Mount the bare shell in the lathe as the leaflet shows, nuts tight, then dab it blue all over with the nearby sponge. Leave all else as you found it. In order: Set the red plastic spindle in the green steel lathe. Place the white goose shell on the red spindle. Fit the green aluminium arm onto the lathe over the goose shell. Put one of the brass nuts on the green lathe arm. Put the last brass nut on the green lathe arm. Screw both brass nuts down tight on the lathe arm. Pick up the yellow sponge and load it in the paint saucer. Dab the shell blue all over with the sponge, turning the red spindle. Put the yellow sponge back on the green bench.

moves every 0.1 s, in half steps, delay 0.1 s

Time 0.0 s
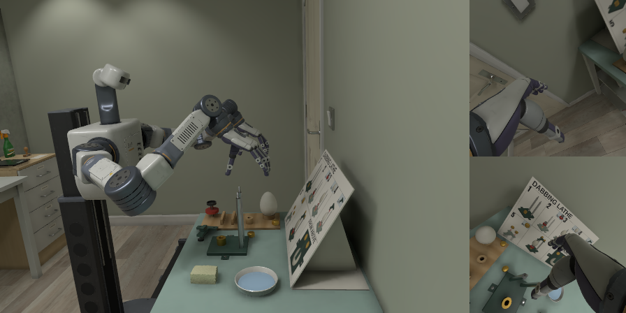C513 R507573502500600500600500490096t515488623i521606624m504606625r487607622l472604602e434567451 L517587622500600500400500509096t515512623i521394624m504394625r487393622l472396602e453579685

hold
R500498500 L500498500
R500490500e500488500 L500490500e500490500
R500478500e500476500 L500478500e500476500
R500466500e500466500 L500466500e500466500
R500458500e502462500 L498458500e500460498
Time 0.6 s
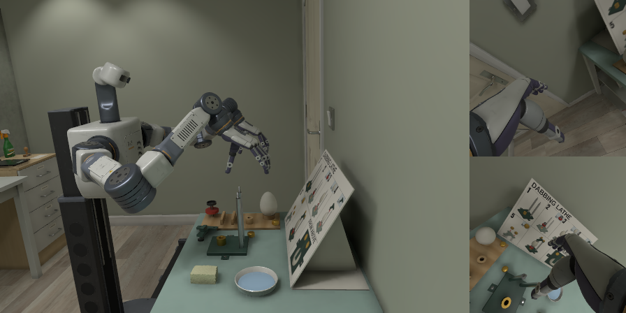C513 R507570502500600500600500490096t515488623i521606624m504606625r487607622l472604602e434562451 L517583622500600500400500509096t515512623i521394624m504394625r487393622l472396602e454575685

R500450500e502454502 L500450500e502454498
R500450500e502452500 L500450500e502454498
R500454500e502456500 L500456500e502458498
R500462500e500464500 L500462500e500462500
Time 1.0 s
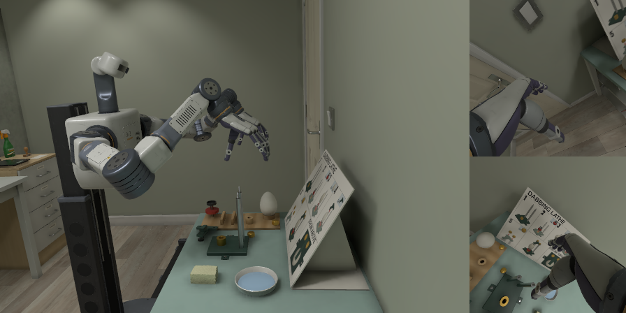C513 R507559502500600500600500490096t515488623i521606624m504606625r487607622l472604602e434552451 L517573622500600500400500509096t515512623i521394624m504394625r487393622l472396602e454565685

R500464500e500462500 L500462500e500460500
R500460500e500460500 L500460500e500460500
R500460500e500462500 L500462500e500462500
R500464500e500464500 L500464500e500462500
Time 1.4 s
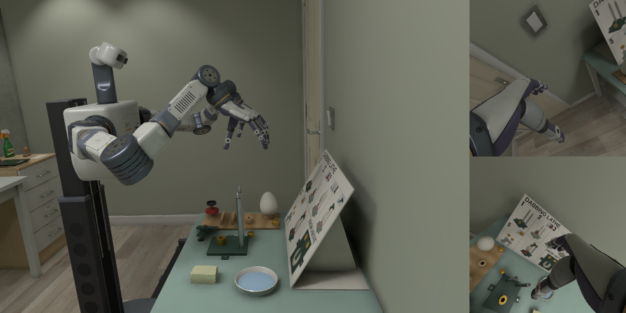C513 R507550502500600500600500490096t515488623i521606624m504606625r487607622l472604602e435544451 L517564622500600500400500509096t515512623i521394624m504394625r487393622l472396602e454557685

R500466500e498464500 L500464500e500464500
R500462500e500462500 L500460500e500462500
R500462500e500460500 L500462500e500460500
R500462500e500462500 L500462500e500462500
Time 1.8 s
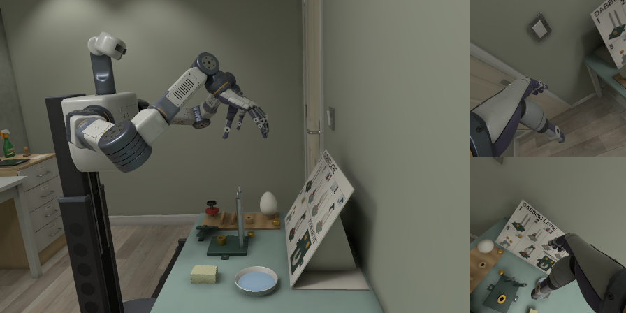C513 R507542502500600500600500490096t515488623i521606624m504606625r487607622l472604602e435535451 L517555622500600500400500509096t515512623i521394624m504394625r487393622l472396602e454548685

R500464500e500464500 L500464500e500464500
R500464500e500464500 L500464500e500464500
R500464500e500464500 L500464500e500464500
R500466500e500464500 L500466500e500464500
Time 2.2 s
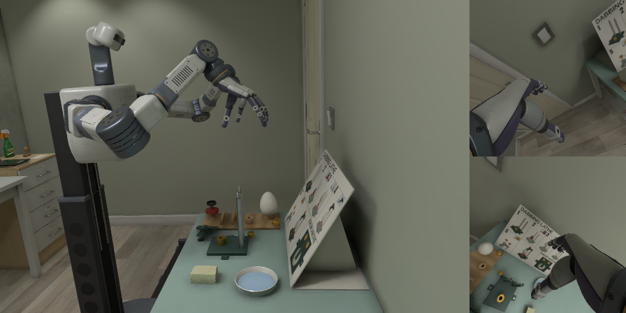C513 R507534502500600500600500490096t515488623i521606624m504606625r487607622l472604602e435527451 L517548622500600500400500509096t515512623i521394624m504394625r487393622l472396602e454540685

R500466500e500466500 L500466500e500466500
R500468500e500468500 L500468500e500466500
R500466500e500466500 L500466500e500466500
R500468500e498466500 L500468500e498468500
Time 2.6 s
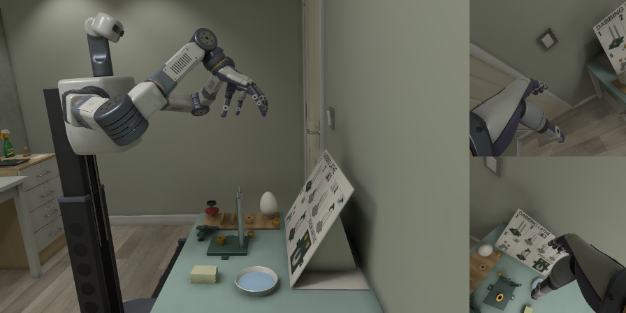C513 R507527502500600500600500490096t515488623i521606624m504606625r487607622l472604602e435520451 L517540622500600500400500509096t515512623i521394624m504394625r487393622l472396602e454533685

R500478500e496470497 L500478500e496470501
R500490500 L500490500
hold
hold
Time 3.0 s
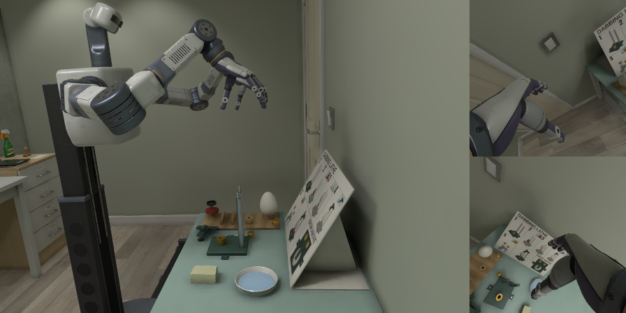C513 R507523502500600500600500490096t515488623i521606624m504606625r487607622l472604602e434516451 L517536622500600500400500509096t515512623i521394624m504394625r487393622l472396602e453529685

hold
hold
hold
B500495497
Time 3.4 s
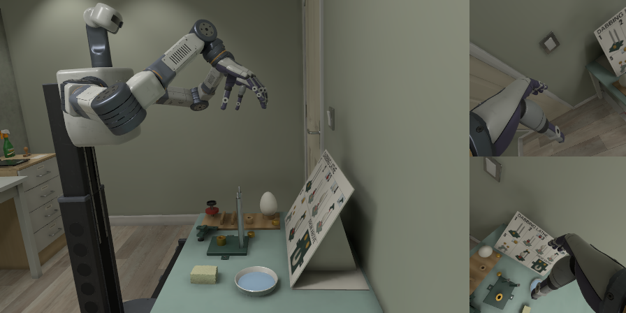C513 R507523502500600500600500490096t515488623i521606624m504606625r487607622l472604602e434516451 L517536622500600500400500509096t515512623i521394624m504394625r487393622l472396602e453529685

B500483489
B500468480
B500456473
B501448468
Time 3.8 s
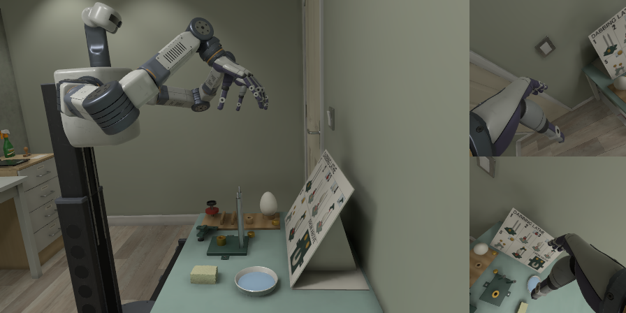C513 R503522489500600499599500486096t515488623i521606624m504606625r487607622l472604602e426516436 L518537608500600499401500513096t515512623i521394624m504394625r487393622l472396602e458529669

B503442464
B504443464
B505449468
B506459474
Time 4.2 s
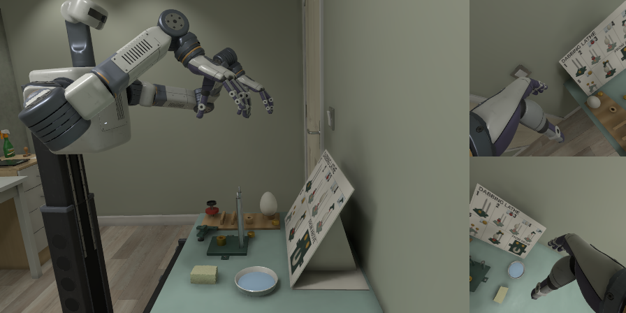C513 R491523447500600500597500476096t515488623i521606624m504606625r487607622l472604602e410516406 L519536564500600500403500524096t515512623i521394624m504394625r487393622l472396602e466529634

B504471481
B502486490
hold
hold
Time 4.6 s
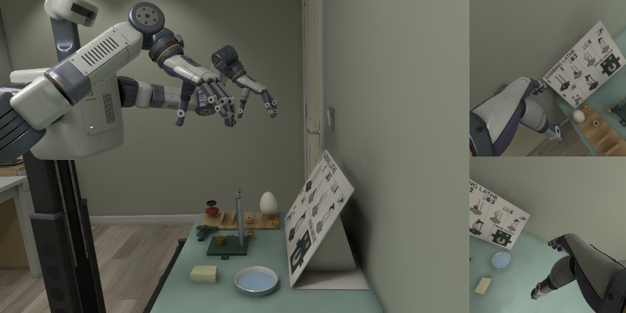C513 R485523430500600501596500471096t515488623i521606624m504606625r487607622l472604602e404516396 L518536545500600501404500529096t515512623i521394624m504394625r487393622l472396602e469529622

hold
hold
hold
hold
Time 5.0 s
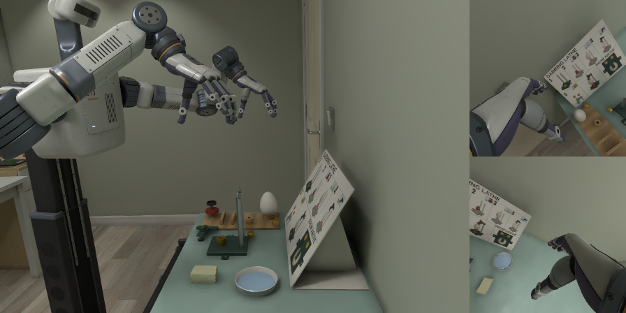C513 R486523433500600500596500471096t515488623i521606624m504606625r487607622l472604602e404516396 L519536548500600500404500528096t515512623i521394624m504394625r487393622l472396602e469529622

hold
hold
hold
hold
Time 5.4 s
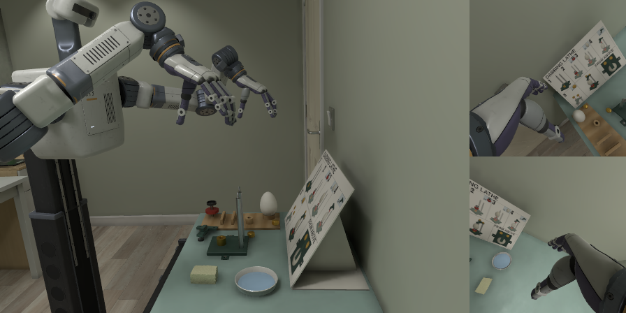C513 R486523432500600500596500471096t515488623i521606624m504606625r487607622l472604602e404516396 L519536548500600500404500529096t515512623i521394624m504394625r487393622l472396602e469529622

hold
R500504502504500501500
R500508512508498501500
R503512523514498500500
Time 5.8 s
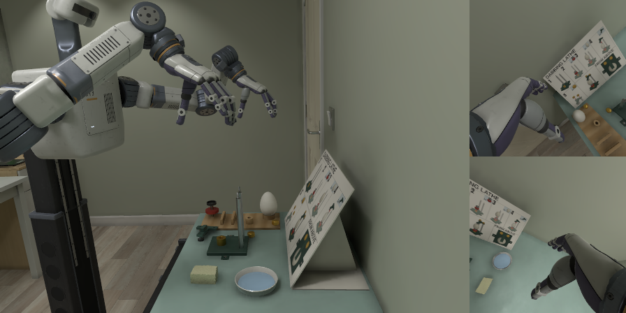C513 R486523433499600502596501471096t515488623i521606624m504606625r487607622l472604602e404517396 L519536547500600500404500529096t515512623i521394624m504394625r487393622l472396602e469529622

R502516529520498501500e498504500
R501518534526498503500e494504497
R500520542532498504500e492510497
R499522550538498505500e490514497
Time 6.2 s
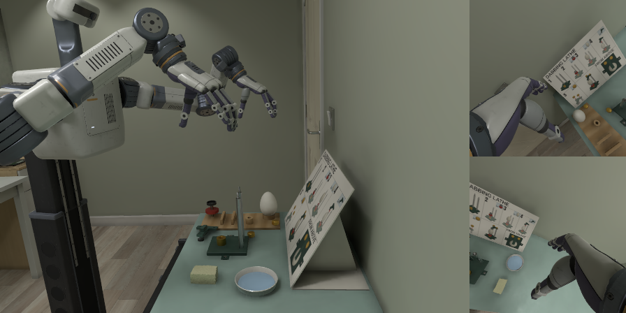C513 R486527440498598518596507474096t515488623i521606624m504606625r487607622l472604602e403519396 L519536547500600500404500528096t515512623i521394624m504394625r487393622l472396602e469529622

R496520556544500506500e490512497
R493516564549502509500e490514497
R493512568555504511500e492520499
R491504569562508516500e490522499
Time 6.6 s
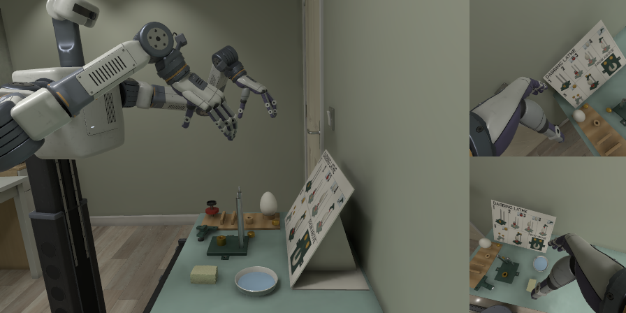C513 R485530455493586550595521478096t515488623i521606624m504606625r487607622l472604602e401522395 L519536547500600500404500528096t515512623i521394624m504394625r487393622l472396602e469529622

R491496567568510521500e488522498
R491486563571514524500e486522498
R494476558577518529500e484524498
R498468548582520535500e482524498
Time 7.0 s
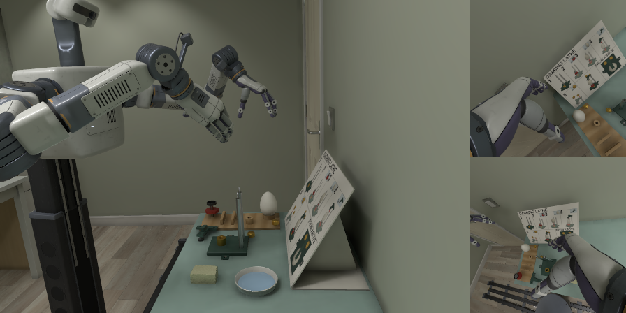C513 R483527471488548587588545487096t515488623i521606624m504606625r487607622l472604602e398527395 L519536547500600500404500529096t515512623i521394624m504394625r487393622l472396602e469529622

R506462533585524542500e482522498
R516458518588528548500e480524497
R526460503593532557500e478524497
R534468488598534568500e476522497
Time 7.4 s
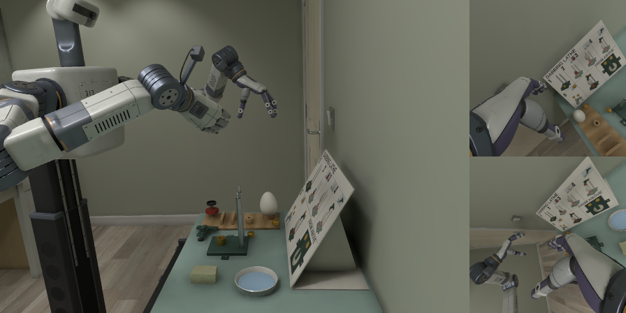C513 R486516478503482598567573512096t515488623i521606624m504606625r487607622l472604602e394532394 L519536547500600500404500528096t515512623i521394624m504394625r487393622l472396602e469529622

R542484469601536576500e474520497
R549510452604540585500e472522498
R553540435605542589500e472520498
R549574424605544593500
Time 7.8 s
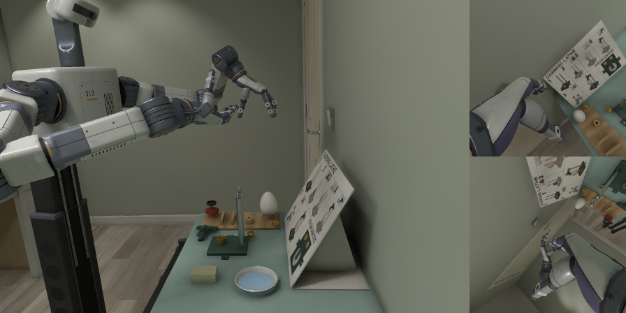C513 R498513469554436555530575558096t515488623i521606624m504606625r487607622l472604602e388536394 L519536547500600500404500529096t515512623i521394624m504394625r487393622l472396602e469529622

R539608419604546597500
R525632417598550594500
R515634415587552584500
R511616417571554572500e494508501
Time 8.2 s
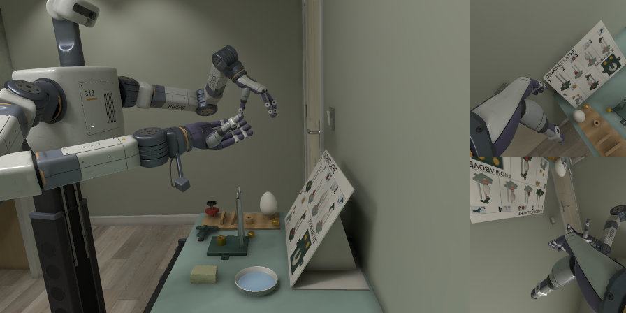C513 R507539448596476487520531593096t515488623i521606624m504606625r487607622l472604602e383540394 L519536547500600500404500529096t515512623i521394624m504394625r487393622l472396602e469529622

R507600420554552564500e502506502
R495596433544546560500e506504503
R481598447540542560500e507508505
R469594463538538560500e509508505
